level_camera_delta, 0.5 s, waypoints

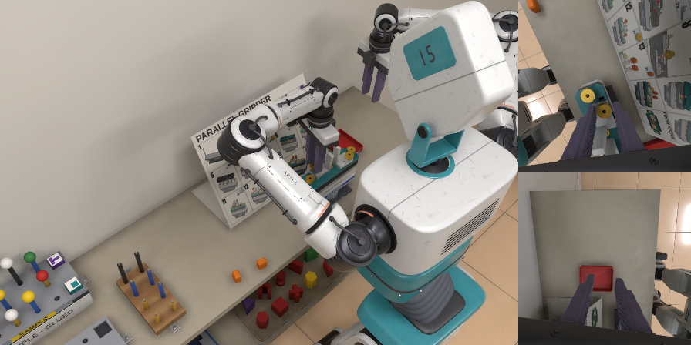R 338 1009 1243, -1 100 -1, 54 0 -84, 35. L 151 1065 1000, 0 100 0, -47 -1 88, 30. Base. Camera 2070, 0 74 67, 100 0 0

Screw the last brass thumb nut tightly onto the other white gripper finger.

R500500500 L500500500500502500470 B500500500
